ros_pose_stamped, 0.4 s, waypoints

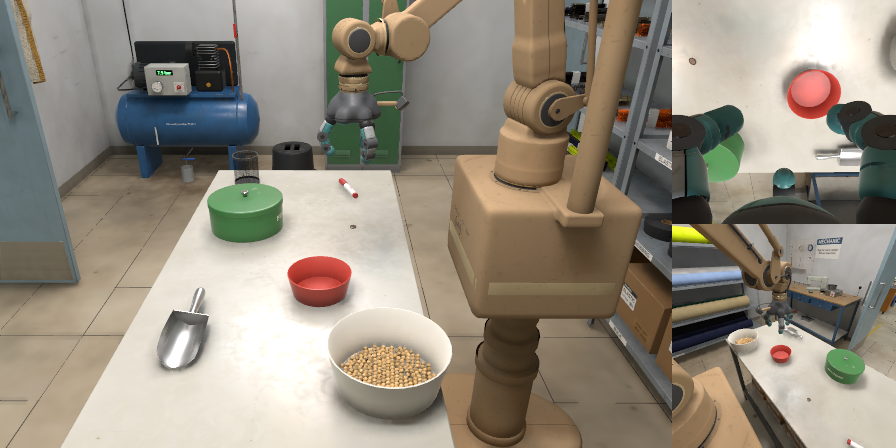R 448 124 305, -1 1 -100, 50 87 0, 76, tips 0 -47 119, 42 25 119, -42 25 119. Camera 474 1197 663, 1 -89 -45, -100 -1 0
pose: {position: {x: 0.4475, y: 0.1243, z: 0.3054}, orientation: {x: -0.260, y: -0.966, z: -0.003, w: 0.006}}
gripper: {position: 0.0759}
thumb: {thumb_x: 0.0000, thumb_y: -0.0470, thumb_z: 0.1190}
index: {index_x: 0.0425, index_y: 0.0245, index_z: 0.1193}
middle: {middle_x: -0.0425, middle_y: 0.0245, middle_z: 0.1193}

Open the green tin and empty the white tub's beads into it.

pose: {position: {x: 0.5234, y: 0.0616, z: 0.2825}, orientation: {x: -0.371, y: -0.929, z: 0.000, w: 0.000}}
gripper: {position: 0.0425}
thumb: {thumb_x: 0.0000, thumb_y: -0.0299, thumb_z: 0.1095}
index: {index_x: 0.0264, index_y: 0.0150, index_z: 0.1098}
middle: {middle_x: -0.0264, middle_y: 0.0150, middle_z: 0.1098}
